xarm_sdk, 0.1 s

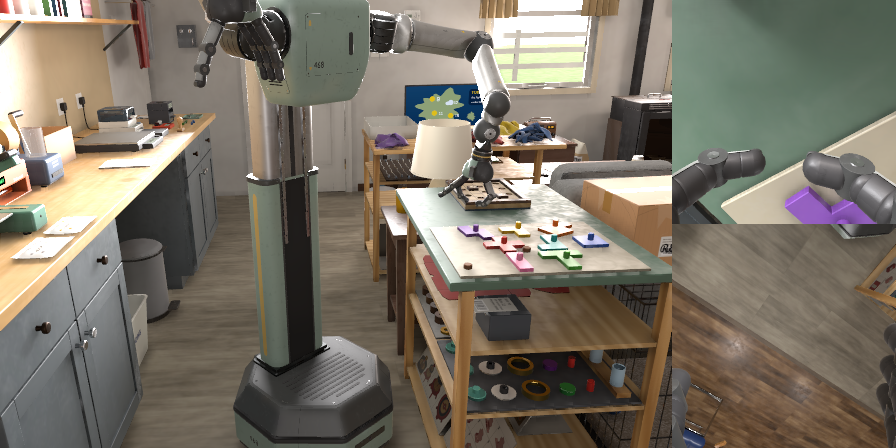R 431 -505 1294, 0 0 -100, 0 100 0, 126, tips 0 -75 145, 23 74 147, 0 74 147, -23 74 147. L 356 366 843, -14 -2 -99, 98 14 -14, 22, tips 0 21 129, 23 -103 129, 0 -19 131, -23 -98 133. Base. Camera 1276 -1068 1365, -69 64 -33, 69 73 -2
right.set_servo_cartesian([430.6, -505.4, 1294.4, 180.0, -0.1, -180.0])
right.set_gripper_position(850)
right.move_thumb(0.0, -75.3, 145.1)
right.move_index(23.0, 73.6, 146.7)
right.move_middle(0.0, 73.6, 146.7)
right.move_ring(-23.0, 73.6, 146.7)
left.set_servo_cartesian([356.2, 366.1, 843.5, -172.0, 0.1, 98.4])
left.set_gripper_position(150)
left.move_thumb(0.0, 20.9, 129.0)
left.move_index(23.0, -102.9, 128.8)
left.move_middle(0.0, -19.1, 130.6)
left.move_ring(-23.0, -97.7, 133.5)
base.move(0.0, 0.0, 0.0)

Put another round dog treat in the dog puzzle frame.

right.set_servo_cartesian([430.0, -505.7, 1294.5, 179.9, -0.1, -180.0])
left.set_servo_cartesian([395.0, 311.5, 843.6, -172.0, 0.2, 98.4])
left.set_gripper_position(149)
left.move_thumb(0.0, 20.7, 129.1)
left.move_index(23.0, -103.2, 128.5)
left.move_middle(0.0, -18.6, 130.5)
left.move_ring(-23.0, -102.0, 129.2)
base.move(-0.1, 0.0, 0.0)
